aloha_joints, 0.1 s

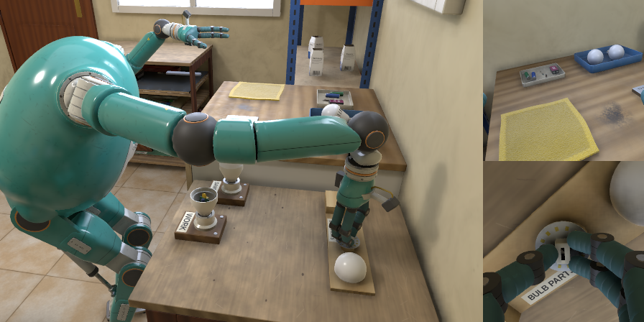R joints 92 79 -55 50 -91 93 -37, 585 -552 36, 1 1 -100, -86 -51 -1, 7, tips 0 -13 146, 12 11 146, -12 11 147. L joints 14 63 50 138 -80 46 -104, 442 275 285, 75 -66 -7, -66 -73 -15, 126, tips 0 75 145, 12 -74 147, -12 -74 147. Torso joints 357. Base. Camera 235 -1091 538, 19 86 -48, 98 -22 0
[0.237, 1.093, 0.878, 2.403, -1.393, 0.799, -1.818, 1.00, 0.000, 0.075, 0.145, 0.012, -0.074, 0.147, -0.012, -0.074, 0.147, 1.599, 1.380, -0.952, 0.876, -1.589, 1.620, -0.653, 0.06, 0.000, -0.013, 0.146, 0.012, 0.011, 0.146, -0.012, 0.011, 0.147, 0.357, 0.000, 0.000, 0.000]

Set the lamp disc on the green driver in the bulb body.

[0.238, 1.094, 0.877, 2.403, -1.394, 0.798, -1.817, 1.00, 0.000, 0.075, 0.145, 0.012, -0.074, 0.147, -0.012, -0.074, 0.147, 1.602, 1.383, -0.952, 0.880, -1.589, 1.623, -0.651, 0.00, 0.000, -0.004, 0.142, 0.012, 0.005, 0.145, -0.012, 0.004, 0.144, 0.357, 0.000, 0.000, 0.000]
